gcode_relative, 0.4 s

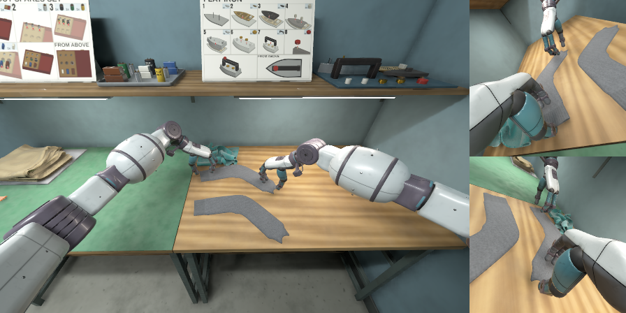R 798 -168 818, 2 2 -100, 64 77 2, 50, tips 21 23 153, 30 93 155, 6 93 155. L 881 152 820, 1 -3 -100, -25 97 -3, 50, tips 22 -23 154, 30 -93 155, 6 -93 155. Base. Head 0 37. Camera 225 0 1402, 80 0 -60, 0 -100 0

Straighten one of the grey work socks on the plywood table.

T1 G91 G1 X-0.5 Y0.3 Z-11.2 A0.0 B0.0 C0.0 S50.0
T2 G91 G1 X0.1 Y-0.5 Z-12.1 A-0.1 B-0.2 C-0.3 S50.0
